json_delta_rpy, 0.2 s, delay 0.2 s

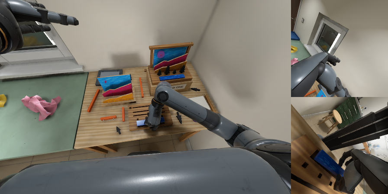R 324 -38 53, 13 42 -90, -99 7 -11, 12, tips 17 27 108, 26 65 109, 6 45 64, -14 43 56. L 446 195 525, 78 -50 -38, -54 -84 3, 96, tips 17 13 122, 29 -106 123, 6 -107 125, -18 -107 121. Base. Head -4 57. Camera 119 -5 641, 54 -4 -84, -8 -100 0

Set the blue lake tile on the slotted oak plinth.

{"right": {"position": {"x": -1.0, "y": -0.5, "z": -4.5}, "rotation": {"roll": -0.2, "pitch": 0.8, "yaw": -0.6}, "grip": 0.00}}
